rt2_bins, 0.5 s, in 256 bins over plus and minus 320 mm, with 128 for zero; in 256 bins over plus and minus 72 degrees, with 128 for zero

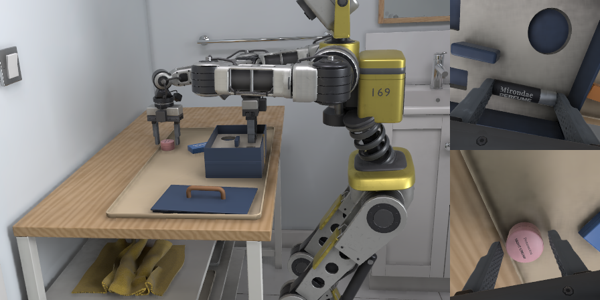R 606 -154 33, 0 0 -100, -100 -1 0, 60. L 301 -98 78, 0 0 -100, 11 -99 0, 79. Base. Camera -18 1411 534, 25 -92 -31, -97 -25 -5

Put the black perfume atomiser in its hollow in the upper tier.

0 128 128 128 128 128 128 157 128 128 128 128 128 128 37 128 128 128
